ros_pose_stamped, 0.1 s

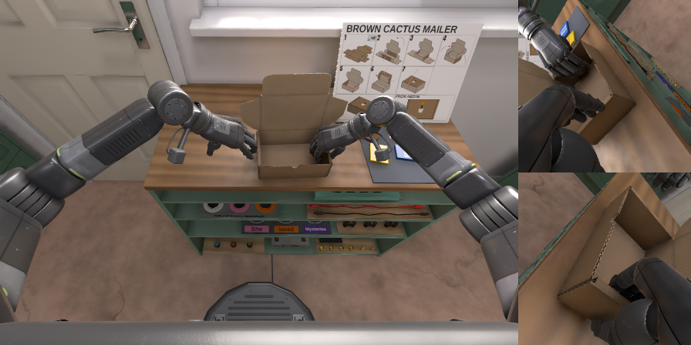R 517 -200 812, 14 -2 -99, 1 100 -2, 6, tips 14 37 124, 21 58 125, 4 59 125, -12 60 121, -27 62 109. L 472 77 895, 24 5 -97, 2 100 5, 96, tips 15 8 124, 21 -102 125, 4 -103 125, -12 -103 122, -28 -101 104. Base. Head 0 55. Camera 75 0 1399, 55 0 -83, 0 -100 0
right_pose: {position: {x: 0.5173, y: -0.2004, z: 0.8124}, orientation: {x: 0.004, y: 0.998, z: -0.010, w: 0.069}}
right_gripper: {position: 0.0063}
right_thumb: {thumb_x: 0.0145, thumb_y: 0.0372, thumb_z: 0.1241}
right_index: {index_x: 0.0212, index_y: 0.0584, index_z: 0.1251}
right_middle: {middle_x: 0.0036, middle_y: 0.0586, middle_z: 0.1252}
right_ring: {ring_x: -0.0120, ring_y: 0.0602, ring_z: 0.1211}
right_little: {little_x: -0.0270, little_y: 0.0621, little_z: 0.1089}
left_pose: {position: {x: 0.4719, y: 0.0765, z: 0.8949}, orientation: {x: 0.011, y: 0.992, z: 0.026, w: 0.123}}
left_gripper: {position: 0.0960}
left_thumb: {thumb_x: 0.0150, thumb_y: 0.0085, thumb_z: 0.1240}
left_index: {index_x: 0.0209, index_y: -0.1025, index_z: 0.1253}
left_middle: {middle_x: 0.0042, middle_y: -0.1027, middle_z: 0.1249}
left_ring: {ring_x: -0.0123, ring_y: -0.1029, ring_z: 0.1218}
left_little: {little_x: -0.0280, little_y: -0.1009, little_z: 0.1042}
base: {forward: 0.0000, left: 0.0000, turn_left: 0.000}
head: {pan: -0.001, tilt: 0.960}

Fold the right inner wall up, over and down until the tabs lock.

right_pose: {position: {x: 0.5185, y: -0.2027, z: 0.8106}, orientation: {x: 0.004, y: 0.997, z: -0.015, w: 0.069}}
right_gripper: {position: 0.0076}
right_thumb: {thumb_x: 0.0145, thumb_y: 0.0362, thumb_z: 0.1241}
right_index: {index_x: 0.0212, index_y: 0.0593, index_z: 0.1250}
right_middle: {middle_x: 0.0036, middle_y: 0.0596, middle_z: 0.1252}
right_ring: {ring_x: -0.0120, ring_y: 0.0612, ring_z: 0.1211}
right_little: {little_x: -0.0270, little_y: 0.0631, little_z: 0.1089}
left_pose: {position: {x: 0.4722, y: 0.0762, z: 0.8946}, orientation: {x: 0.011, y: 0.992, z: 0.026, w: 0.122}}
left_gripper: {position: 0.0955}
left_thumb: {thumb_x: 0.0149, thumb_y: 0.0086, thumb_z: 0.1247}
left_index: {index_x: 0.0209, index_y: -0.1022, index_z: 0.1250}
left_middle: {middle_x: 0.0042, middle_y: -0.1032, middle_z: 0.1251}
left_ring: {ring_x: -0.0122, ring_y: -0.1031, ring_z: 0.1218}
left_little: {little_x: -0.0283, little_y: -0.1022, little_z: 0.1034}
base: {forward: -0.0001, left: -0.0001, turn_left: 0.000}
